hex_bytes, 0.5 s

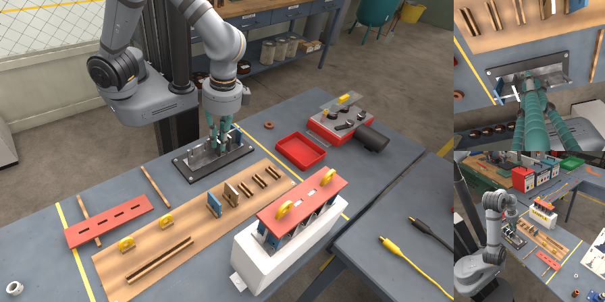R 9 525 555, 0 100 0, -37 0 -93, 16. Base. Camera 595, 4 71 71, 100 -6 0

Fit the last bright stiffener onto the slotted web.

85F87965F7FA7F97FEDFA800800800
